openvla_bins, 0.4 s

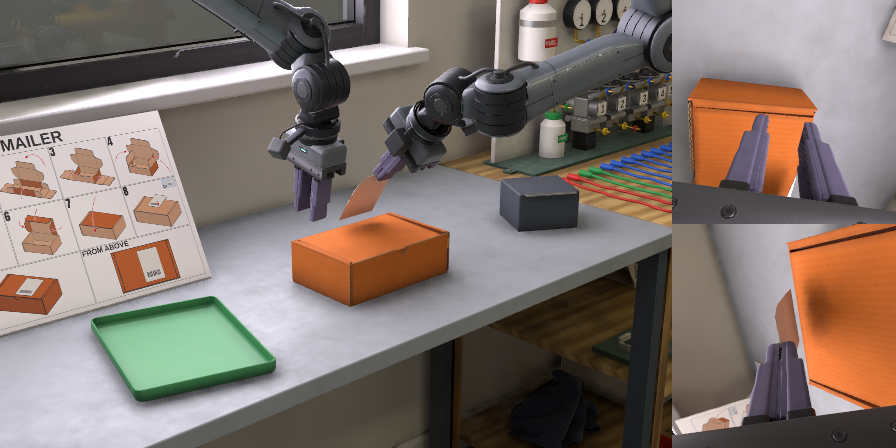R 80 -87 1711, -45 50 74, 47 84 -28, 0. L -40 -27 1653, -9 86 50, -64 -43 63, 28. Base. Camera 659, -1 -95 -32

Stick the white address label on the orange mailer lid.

131 140 129 128 128 128 2 128 128 129 128 128 128 76 128 128 128
